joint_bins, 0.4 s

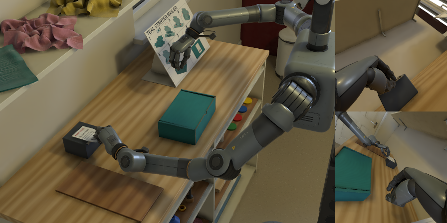R joints 49 71 -46 99 106 -48 -34, 630 -212 173, 11 15 -98, 50 85 18, 6, tips 17 36 124, 25 59 125, 6 58 124, -13 40 67. L joints 31 32 -33 53 8 25 36, 777 240 84, 73 -36 -57, -51 26 -82, 0, tips 17 -41 122, 24 -55 124, 6 -56 124, -13 -40 60. Torso joints 738. Base. Camera -63 1414 1248, 34 -73 -60, -92 -39 -5

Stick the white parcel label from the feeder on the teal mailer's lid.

129 126 128 125 128 127 127 17 128 128 128 128 128 128 128 128 128 128 128 128 90 151 147 202 118 95 137 1 128 130 129 129 128 129 128 128 129 128 128 127 128 128 128 128
